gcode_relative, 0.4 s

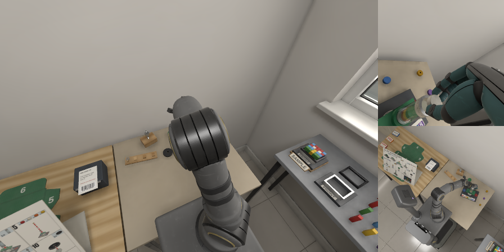R 487 -112 197, 4 -1 -100, 58 -82 3, 16, tips 13 23 105, 18 51 105, 3 52 105. Base. Camera 12 127 749, 62 -27 -74, -40 -92 0

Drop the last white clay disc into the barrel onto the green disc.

G91 G1 X-0.4 Y1.0 Z-3.0 A0.0 B0.0 C0.0 S0.6
